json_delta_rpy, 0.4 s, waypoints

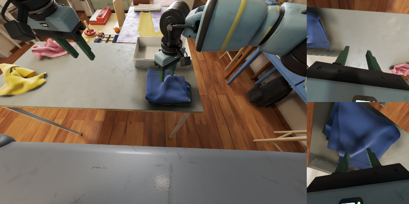R 541 -46 90, -1 0 -100, -66 75 0, 50. L 498 245 219, 17 -4 -98, 17 99 -1, 50. Base. Camera 203 2 427, 51 2 -86, 4 -100 0

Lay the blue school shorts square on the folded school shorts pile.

{"right": {"position": {"x": 9.0, "y": -0.4, "z": -13.2}, "rotation": {"roll": 0.0, "pitch": -0.2, "yaw": 10.7}}, "left": {"position": {"x": -0.1, "y": 0.1, "z": -0.4}}, "base": {"forward": 0.0, "left": 0.2, "turn_left": 0.0}}
